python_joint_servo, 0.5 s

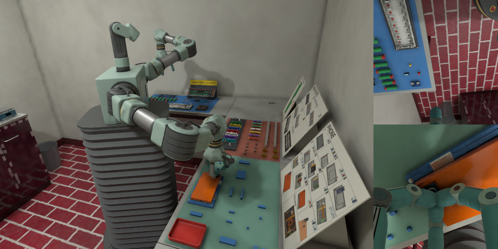R joints 83 56 -103 121 -130 91 34, 402 -268 830, 0 0 -100, -99 -11 0, 0, tips 0 -7 132, 6 3 133, -5 3 133. L joints 109 24 63 108 22 128 86, 166 588 1122, 0 0 -100, 0 -100 0, 142, tips 0 82 147, 71 -41 147, -71 -41 147. Torso joints 349. Base. Camera 281 -1075 1450, 2 91 -42, 100 -4 -6
right.servo_j([1.452, 0.980, -1.789, 2.111, -2.270, 1.593, 0.586])
right.gripper.move(0.000)
right.move_thumb(0.000, -0.007, 0.132)
right.move_index(0.006, 0.003, 0.133)
right.move_middle(-0.005, 0.003, 0.133)
left.servo_j([1.899, 0.410, 1.100, 1.883, 0.377, 2.232, 1.507])
left.gripper.move(0.142)
left.move_thumb(0.000, 0.082, 0.147)
left.move_index(0.071, -0.041, 0.147)
left.move_middle(-0.071, -0.041, 0.147)
torso.move(0.349)
base.move(0.000, 0.000, 0.000)

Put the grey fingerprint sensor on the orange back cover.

right.servo_j([1.504, 0.990, -1.772, 2.135, -2.238, 1.645, 0.566])
right.move_thumb(0.000, -0.002, 0.129)
right.move_index(-0.002, -0.001, 0.127)
right.move_middle(0.004, -0.002, 0.127)
left.servo_j([1.900, 0.412, 1.099, 1.885, 0.377, 2.230, 1.506])
